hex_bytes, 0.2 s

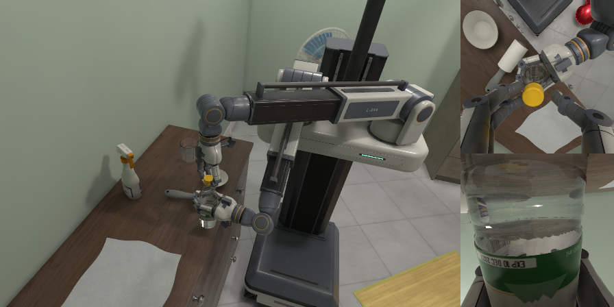R -82 724 680, -89 2 45, -45 0 -89, 0, tips 0 -8 140, 12 -1 141, -12 -2 140. L -35 617 654, -1 100 0, 47 0 -88, 38, tips 0 28 145, 12 -29 147, -12 -27 147. Camera 832, 3 62 79, 100 -5 0

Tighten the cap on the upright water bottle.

800800800800800800FFF8008008008008008008008008008127F1801800800800BD58007EC800800800800800818800
